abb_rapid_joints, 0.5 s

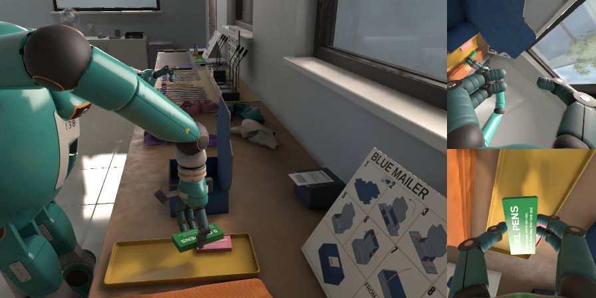R joints 98 68 -117 97 100 -51 -69, 455 -318 77, -1 0 -100, -36 93 0, 45, tips 0 -31 145, 12 31 147, -12 31 147. L joints 12 84 -25 138 -54 -9 -16, 413 168 305, 68 -73 -8, 51 39 77, 46, tips 0 32 130, 12 -31 131, -12 -31 131. Torso joints 481. Base. Camera 427 -1025 576, 13 92 -38, 99 -14 0
T_ROB_R: MoveAbsJ [97.7,67.7,-117.1,97.2,100.4,-50.9,-69.0], vmax, fine, tool0;
T_ROB_R: g_MoveTo 44.9;
T_ROB_R: Set_thumb [0.0,-31.4,145.4];
T_ROB_R: Set_index [11.5,30.6,146.6];
T_ROB_R: Set_middle [-11.5,30.7,146.5];
T_ROB_L: MoveAbsJ [12.4,84.1,-24.6,137.7,-53.9,-9.1,-15.7], vmax, fine, tool0;
T_ROB_L: g_MoveTo 46.1;
T_ROB_L: Set_thumb [0.0,32.2,129.7];
T_ROB_L: Set_index [11.5,-31.1,130.9];
T_ROB_L: Set_middle [-11.5,-30.8,130.7];
Set_torso [481.3];
Set_base [0.0,0.0,0.0];

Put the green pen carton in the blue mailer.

T_ROB_R: MoveAbsJ [100.7,56.1,-111.9,95.4,101.1,-56.1,-89.4], vmax, fine, tool0;
T_ROB_R: g_MoveTo 30.4;
T_ROB_R: Set_thumb [0.0,-18.3,142.4];
T_ROB_R: Set_index [11.5,19.5,144.5];
T_ROB_R: Set_middle [-11.5,20.6,144.5];
T_ROB_L: MoveAbsJ [12.5,84.0,-24.8,137.6,-53.8,-9.0,-15.8], vmax, fine, tool0;
T_ROB_L: g_MoveTo 45.8;
T_ROB_L: Set_thumb [0.0,32.3,129.3];
T_ROB_L: Set_index [11.5,-31.2,130.8];
T_ROB_L: Set_middle [-11.5,-30.9,130.6];
